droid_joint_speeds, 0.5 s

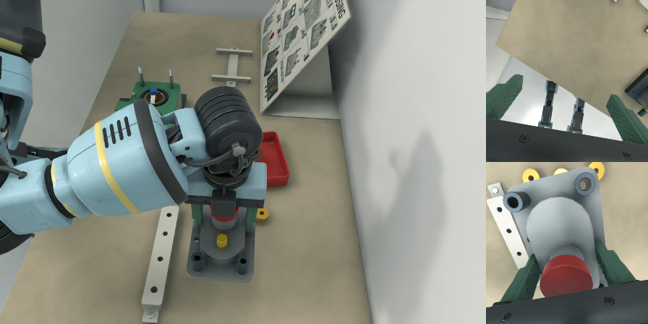R joints 4 106 46 78 101 -106 -69, 455 -601 111, 0 0 -100, 93 -37 0, 68. L joints 155 21 -79 85 -62 112 -107, 472 81 233, 0 0 -100, 0 -100 0, 110. Torso joints 274. Base. Camera 337 -944 661, 26 61 -75, 94 -33 5

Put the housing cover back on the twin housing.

[0.14, 0.02, 0.05, 0.39, 0.15, -0.09, 0.44, 0.50, 0.00, 0.00, 0.00, 0.00, 0.00, 0.00, 0.00, 0.00, 0.000, 0.000, 0.000, 0.000]
